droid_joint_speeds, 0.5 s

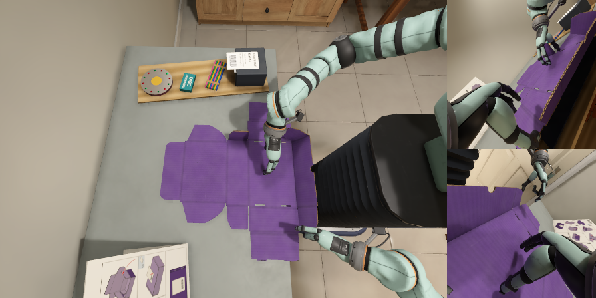R joints 39 29 -41 92 87 -78 -25, 452 -43 835, 12 1 -99, 0 100 1, 70, tips 13 -1 106, 18 80 106, 3 83 105. L joints -3 53 -35 136 11 -56 63, 349 186 862, 32 -12 -94, -88 32 -34, 43, tips 13 -1 100, 13 -78 100, 5 -36 62. Torso joints 286. Base. Camera 592 174 1533, 1 -33 -94, -100 -2 0

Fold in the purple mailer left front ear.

[-0.04, -0.07, -0.03, -0.15, -0.07, 0.09, -0.13, 0.74, 0.002, 0.058, -0.006, -0.002, -0.037, -0.001, 0.000, -0.022, -0.002, -0.01, -0.60, -0.04, -0.26, -0.66, 0.01, 0.10, 0.46, 0.000, 0.000, 0.000, 0.000, 0.000, 0.000, 0.000, 0.000, 0.000, -0.001, 0.000, 0.000, 0.000]
